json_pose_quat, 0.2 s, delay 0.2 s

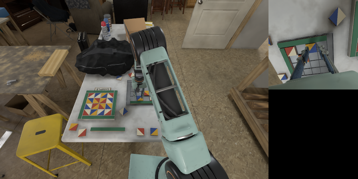R 547 157 65, 0 -1 -100, -19 98 -1, 37. Base. Camera -3 141 800, 64 6 -77, 9 -100 0
{"arm": {"position": [0.547, 0.157, 0.065], "rotation": [0.001, 0.094, -0.996, 0.004], "gripper": 0.037}, "base": [0.000, 0.000, 0.000]}

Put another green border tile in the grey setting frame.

{"arm": {"position": [0.459, 0.228, 0.073], "rotation": [0.002, 0.350, -0.937, 0.002]}}
